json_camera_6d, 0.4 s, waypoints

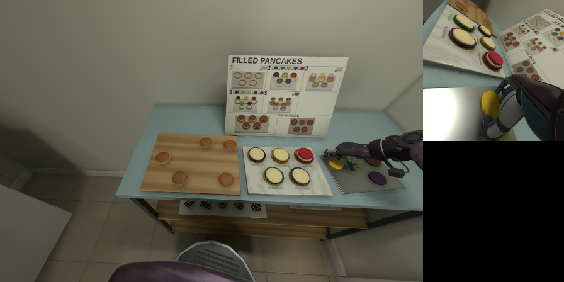R 455 83 577, 0 63 78, -77 -50 41, 30, tips 12 10 92, 13 69 94, 5 36 62, -9 33 55, -18 33 49. Base. Camera 507, 0 -63 -77
{"arm": {"position": [0.455, 0.083, 0.577], "rotation": [-0.643, 0.593, -0.485, -0.766, -0.500, 0.405], "gripper": 0.030, "thumb": [0.012, 0.010, 0.092], "index": [0.013, 0.069, 0.094], "middle": [0.005, 0.036, 0.062], "ring": [-0.009, 0.033, 0.055], "little": [-0.018, 0.033, 0.049]}, "base": [0.000, 0.000, 0.000]}

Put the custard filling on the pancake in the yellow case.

{"arm": {"position": [0.455, 0.086, 0.580], "rotation": [-0.643, 0.594, -0.484, -0.766, -0.500, 0.405], "gripper": 0.014, "thumb": [0.013, 0.013, 0.091], "index": [0.013, 0.066, 0.093], "middle": [0.005, 0.036, 0.055], "ring": [-0.008, 0.034, 0.050], "little": [-0.018, 0.033, 0.045]}, "base": [0.000, 0.000, 0.000]}
